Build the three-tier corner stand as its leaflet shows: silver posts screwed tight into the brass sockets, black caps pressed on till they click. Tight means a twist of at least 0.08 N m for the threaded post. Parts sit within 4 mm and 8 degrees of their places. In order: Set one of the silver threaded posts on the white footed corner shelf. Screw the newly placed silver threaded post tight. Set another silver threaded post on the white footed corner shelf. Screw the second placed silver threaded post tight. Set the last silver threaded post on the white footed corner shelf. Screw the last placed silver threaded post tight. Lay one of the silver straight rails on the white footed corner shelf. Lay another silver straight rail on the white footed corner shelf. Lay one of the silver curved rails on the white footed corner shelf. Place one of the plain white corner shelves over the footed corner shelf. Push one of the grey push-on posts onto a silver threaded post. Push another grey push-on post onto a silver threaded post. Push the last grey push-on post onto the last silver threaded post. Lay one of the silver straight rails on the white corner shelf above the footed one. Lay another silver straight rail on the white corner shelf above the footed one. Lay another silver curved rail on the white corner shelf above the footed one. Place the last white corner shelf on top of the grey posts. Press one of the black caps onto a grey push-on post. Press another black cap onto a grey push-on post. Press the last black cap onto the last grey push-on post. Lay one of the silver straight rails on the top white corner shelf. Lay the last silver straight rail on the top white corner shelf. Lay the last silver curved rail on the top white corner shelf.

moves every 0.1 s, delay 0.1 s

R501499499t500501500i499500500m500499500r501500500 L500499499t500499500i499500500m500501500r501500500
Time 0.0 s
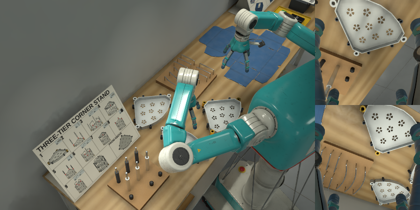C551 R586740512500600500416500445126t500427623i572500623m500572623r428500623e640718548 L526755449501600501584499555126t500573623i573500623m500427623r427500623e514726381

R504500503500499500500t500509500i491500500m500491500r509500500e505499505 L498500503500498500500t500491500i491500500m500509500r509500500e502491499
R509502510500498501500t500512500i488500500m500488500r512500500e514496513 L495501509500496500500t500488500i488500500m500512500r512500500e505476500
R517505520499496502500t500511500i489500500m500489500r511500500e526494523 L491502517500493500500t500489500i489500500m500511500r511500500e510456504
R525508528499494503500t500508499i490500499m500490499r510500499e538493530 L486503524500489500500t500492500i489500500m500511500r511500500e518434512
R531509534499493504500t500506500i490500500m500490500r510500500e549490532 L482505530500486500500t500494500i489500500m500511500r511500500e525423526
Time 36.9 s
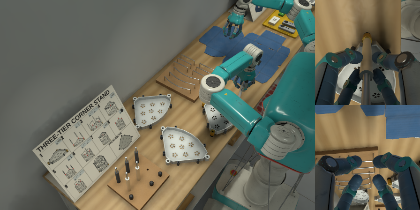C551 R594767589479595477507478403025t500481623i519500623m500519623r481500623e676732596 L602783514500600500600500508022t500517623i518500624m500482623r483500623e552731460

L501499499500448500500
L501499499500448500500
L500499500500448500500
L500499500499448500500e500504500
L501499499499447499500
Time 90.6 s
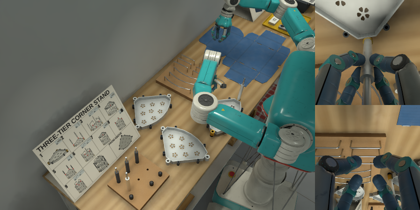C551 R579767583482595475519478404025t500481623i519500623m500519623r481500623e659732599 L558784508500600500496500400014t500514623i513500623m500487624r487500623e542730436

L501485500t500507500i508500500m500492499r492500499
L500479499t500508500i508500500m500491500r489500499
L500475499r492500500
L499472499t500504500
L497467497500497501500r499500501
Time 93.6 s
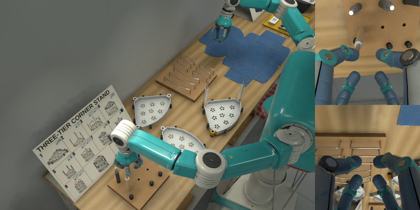C551 R579767583482595475519478404025t500481623i519500623m500519623r481500623e659732599 L471765395501600500496500600034t500524623i524500623m500476623r476500623e538719368

L498499497
hold
hold
L501506500
L501515501
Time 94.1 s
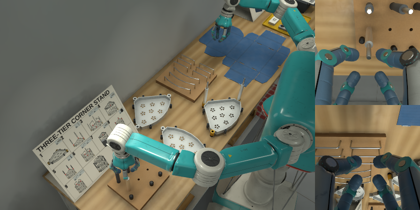C551 R579767583482595475519478404025t500481623i519500623m500519623r481500623e659732599 L469765393500600500488500599034t500524623i524500623m500476623r476500623e538719369

L501522501
L501527501
L502529500
L502527500
L501523499
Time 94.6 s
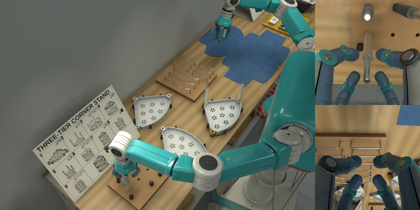C551 R579767583482595475519478404025t500481623i519500623m500519623r481500623e659732599 L469778393500600500488500599034t500524623i524500623m500476623r476500623e537725367

L501517500
L501509500
hold
hold
hold
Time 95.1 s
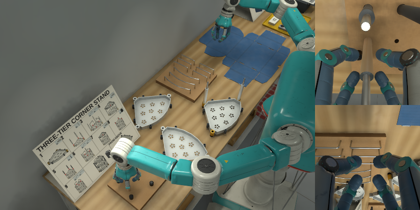C551 R579767583482595475519478404025t500481623i519500623m500519623r481500623e659732599 L469786393500600500488500599034t500524623i524500623m500476623r476500623e537728367

Lt500495500i496500501m500506500r505500500
hold
Lt500495500i496500500m500506500r506500500
Lt500495500i494500500m500506500r506500500
Lt500495500i494500500m500506500r506500500
Lt500495500i494500500m500506500r506500500
Lt500495500i494500499m500507499r506500499
